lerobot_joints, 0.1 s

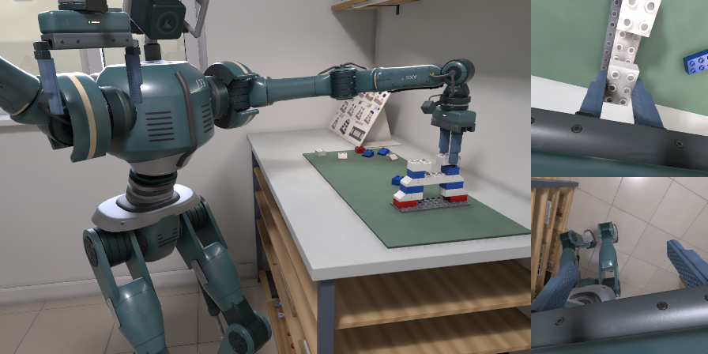R joints -7 129 42 111 -42 100 -137, 315 -273 1194, 0 0 -100, 0 -100 0, 110. L joints 94 54 -87 51 -92 97 -129, 543 504 975, 0 -1 -100, -82 58 0, 30. Torso joints 358. Base. Camera 920 -541 1266, -67 68 -31, 72 69 -4
{"right_j1.pos": -6.9, "right_j2.pos": 129.1, "right_j3.pos": 41.7, "right_j4.pos": 110.7, "right_j5.pos": -41.7, "right_j6.pos": 99.9, "right_j7.pos": -137.4, "right_grip.pos": 100, "left_j1.pos": 94.4, "left_j2.pos": 54.1, "left_j3.pos": -87.1, "left_j4.pos": 50.6, "left_j5.pos": -91.6, "left_j6.pos": 96.9, "left_j7.pos": -128.5, "left_grip.pos": 28, "t1.pos": 357.7, "forward.pos": 0.0, "left.pos": 0.0, "turn_left.pos": 0.0}

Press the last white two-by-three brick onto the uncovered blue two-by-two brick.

{"right_j1.pos": -6.9, "right_j2.pos": 129.1, "right_j3.pos": 41.7, "right_j4.pos": 110.7, "right_j5.pos": -41.8, "right_j6.pos": 99.9, "right_j7.pos": -137.4, "right_grip.pos": 100, "left_j1.pos": 93.8, "left_j2.pos": 54.5, "left_j3.pos": -87.1, "left_j4.pos": 51.2, "left_j5.pos": -91.6, "left_j6.pos": 96.3, "left_j7.pos": -128.3, "left_grip.pos": 0, "t1.pos": 357.7, "forward.pos": 0.1, "left.pos": -0.1, "turn_left.pos": 0.0}
